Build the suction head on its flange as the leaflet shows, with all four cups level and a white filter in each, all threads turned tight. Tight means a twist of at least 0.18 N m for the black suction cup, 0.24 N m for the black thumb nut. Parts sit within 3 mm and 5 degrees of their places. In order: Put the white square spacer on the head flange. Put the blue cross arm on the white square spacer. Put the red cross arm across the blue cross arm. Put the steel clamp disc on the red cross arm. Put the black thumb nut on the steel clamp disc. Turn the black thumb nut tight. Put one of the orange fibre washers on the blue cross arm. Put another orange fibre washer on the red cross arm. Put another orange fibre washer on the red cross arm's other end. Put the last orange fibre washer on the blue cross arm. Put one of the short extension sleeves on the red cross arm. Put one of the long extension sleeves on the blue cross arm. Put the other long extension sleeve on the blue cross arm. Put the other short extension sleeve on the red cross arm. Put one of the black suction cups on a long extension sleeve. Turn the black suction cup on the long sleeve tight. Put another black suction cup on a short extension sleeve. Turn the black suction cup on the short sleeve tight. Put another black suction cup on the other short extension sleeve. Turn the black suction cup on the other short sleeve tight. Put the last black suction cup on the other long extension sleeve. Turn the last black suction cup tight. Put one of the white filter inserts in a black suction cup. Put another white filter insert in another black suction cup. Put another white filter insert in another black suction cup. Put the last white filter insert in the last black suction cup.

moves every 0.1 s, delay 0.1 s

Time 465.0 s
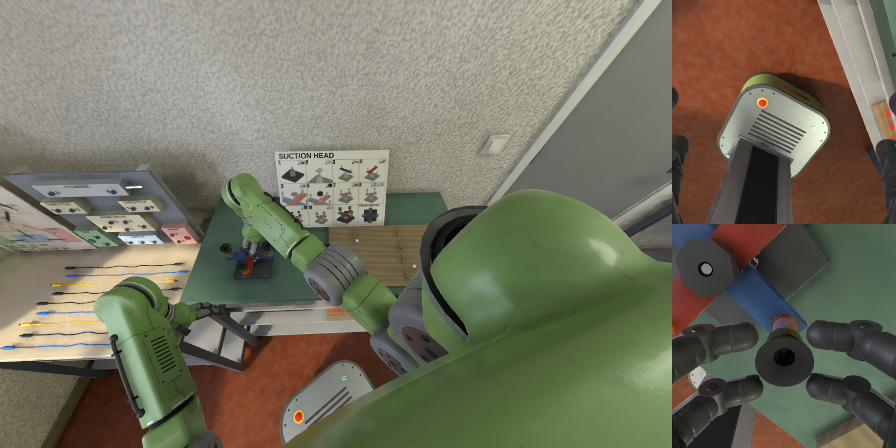C552 R444660352500600500554500584026t518479631i518521631m482521631r482479630e502603300 L405669287500600500544500590126t518574647i518426647m482426647r482574647e447627225 E465552

hold
hold
R501499499500502500500t500504500i500497500m500497500r500502500
R501499499500503500500t500506500i500495500m500495500r500504500
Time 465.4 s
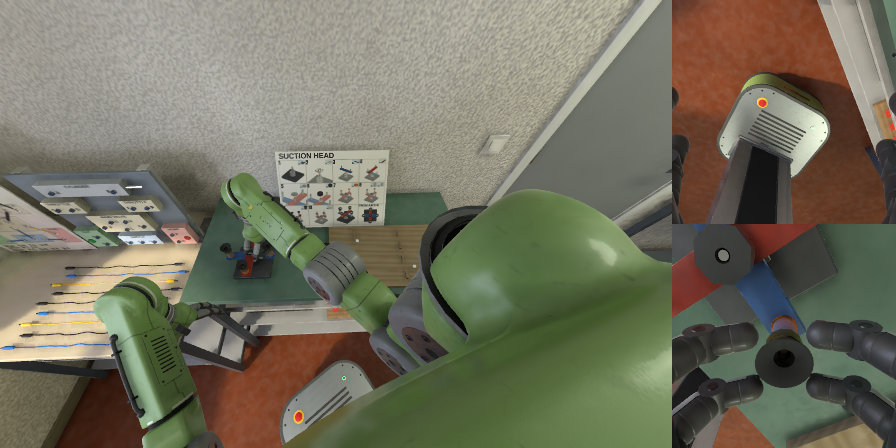C552 R444660352500600500544500590026t518479631i518521631m482521631r482479630e502603300 L405669287500600500544500590126t518574647i518426647m482426647r482574647e447627225 E465552

R501499499500503500500i500495500m500495500r500504500
R501500499500503500500t500503500i500495500m500495500r500504500
Rt500502500i500495500m500499500r500504500
R501499499500506500500t500498500i500495500r500504501
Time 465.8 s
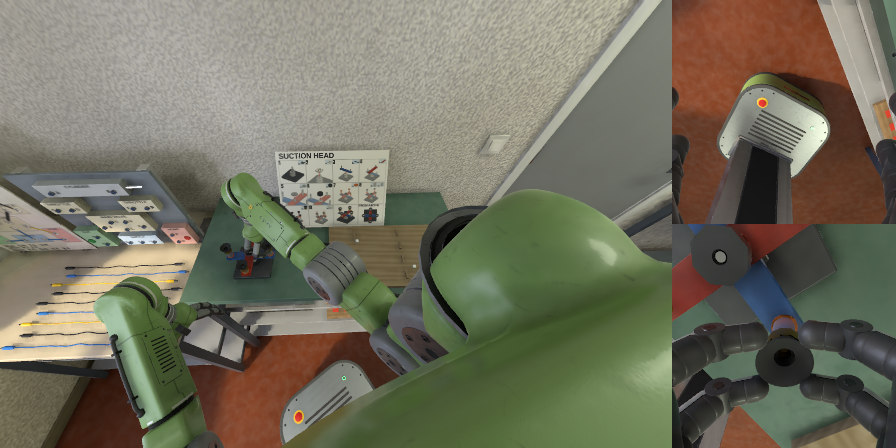C552 R444660352500600500548500588015t518484631i518516631m482517631r482483630e502603300 L405669287500600500544500590126t518574647i518426647m482426647r482574647e447627225 E465552

R501499499500525500500t500499500i500498499m500498499r500501500
R501500499500545501500t500502498i500496497m500494497r500504498
R501500499500556501500t500505497i500493495m500491496r500507496
R501499499500558500500t500505497i500491495m500490495r500508495
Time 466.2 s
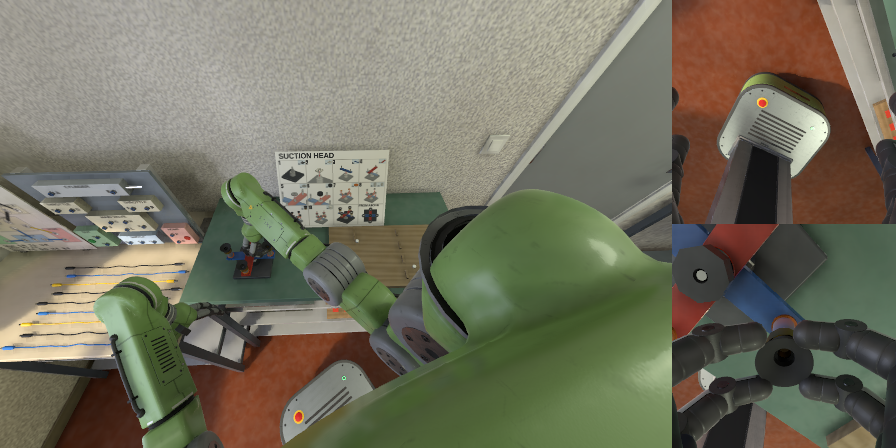C552 R444660352500600500574500567013t518484630i518513631m482516630r482485630e502605300 L405669287500600500544500590126t518574647i518426647m482426647r482574647e447627225 E465552

R501499499500557500500
R500498499500558500500t500505498i500491496m500491496r500509496
R500498499500558500500
R500498499500558500500
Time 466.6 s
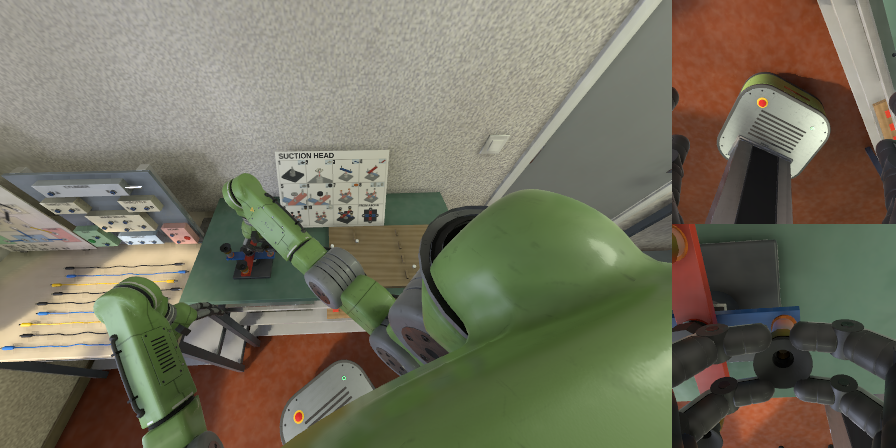C552 R444660352500600500600500491009t518486629i518511630m482513629r482486629e502609301 L405669287500600500544500590126t518574647i518426647m482426647r482574647e447627225 E465552

R500498499500558500500m500491496
R500499499500558500500
R500499499500558499500
R500498499500558499500
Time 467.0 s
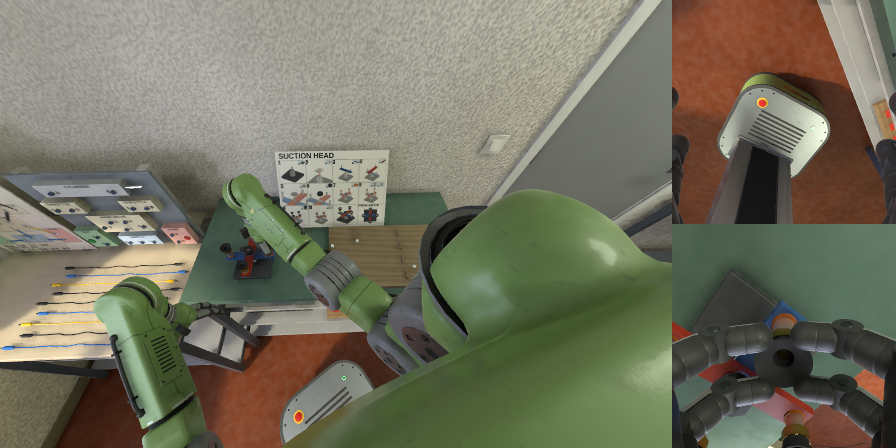C552 R444660352499600500560500420009t518487629i518511630m482513630r482486630e501614301 L405669287500600500544500590126t518574647i518426647m482426647r482574647e447627225 E465552

R500498499500557500500
R500499499500557500500
R500499500500558500500
R501499500500558500500
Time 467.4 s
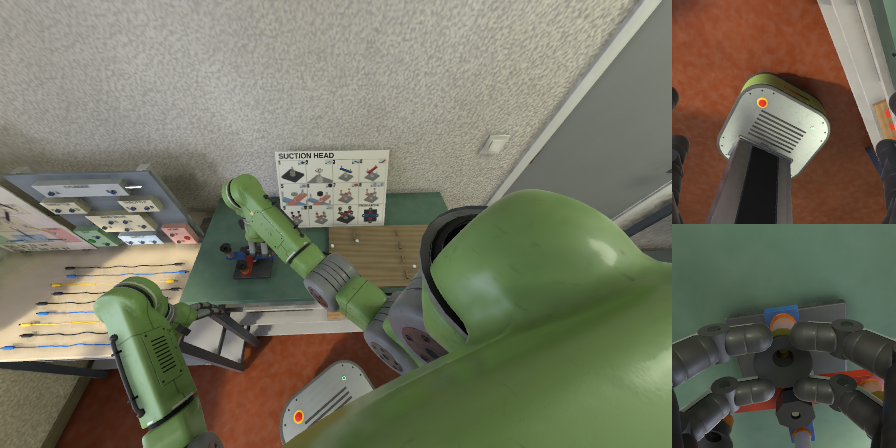C552 R444660352500600500482500402009t518487629i518511630m482513630r482486630e500617302 L405669287500600500544500590126t518574647i518426647m482426647r482574647e447627225 E465552

R501498500500558500500
R501499500500558500500
R501499499500558500500
R501499499500558500500
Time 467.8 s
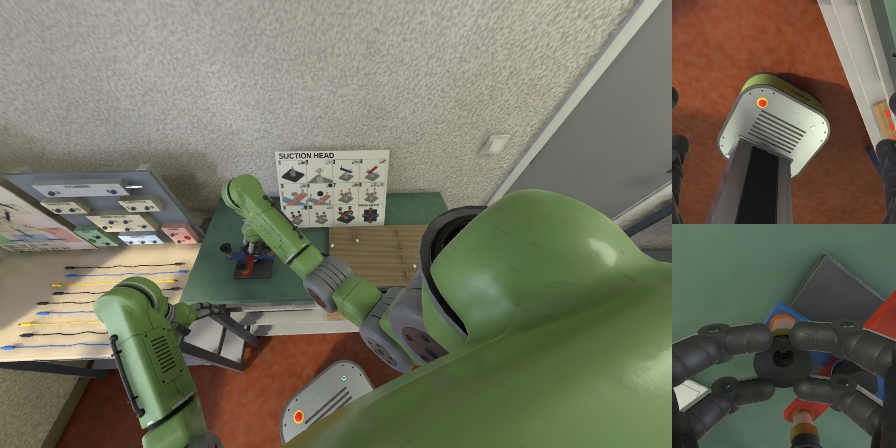C552 R445660352500600500415500447009t518487629i518511630m482513630r482486630e500621302 L405669287500600500544500590126t518574647i518426647m482426647r482574647e447627225 E465552

R501499499500558500500
R501498499500558501500
R501498499500557501500
R501499499500558500500
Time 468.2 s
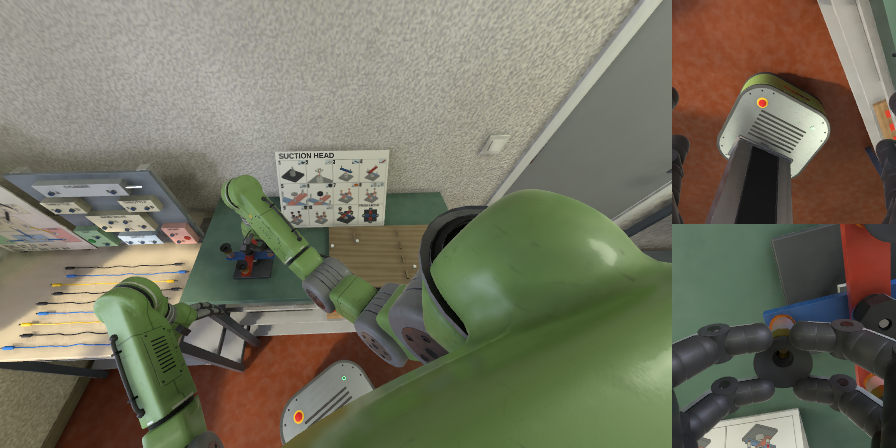C552 R444660352500600500404500527009t518487629i518511630m482513630r482486630e499624303 L405669287500600500544500590126t518574647i518426647m482426647r482574647e447627225 E465552

R501499499500557500500
R501498499500556500500
R501498499500548501500
R501499499500537501500
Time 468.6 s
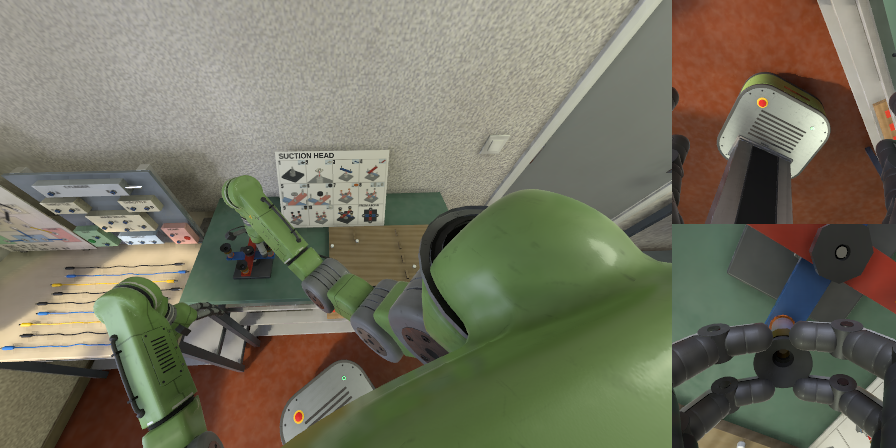C552 R444660352500600500454500589009t518487629i518511630m482513630r482486630e498626304 L405669287500600500544500590126t518574647i518426647m482426647r482574647e447627225 E465552

R501499499500521500500
R501498499500508500500
hold
hold
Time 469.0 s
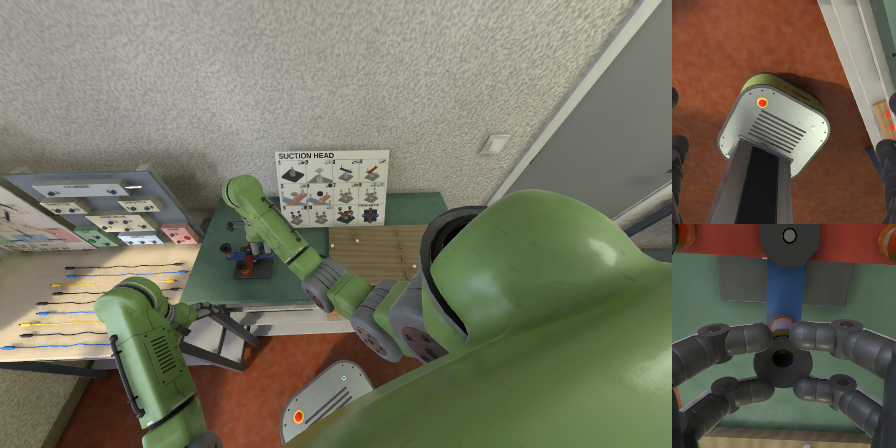C552 R444660352500600500488500599009t518487629i518511630m482513630r482486630e498626304 L405669287500600500544500590126t518574647i518426647m482426647r482574647e447627225 E465552

Re504487496
Re504487496
R501498498
hold
R501498498
Rt500505498i500490495m500490496r500510496
hold
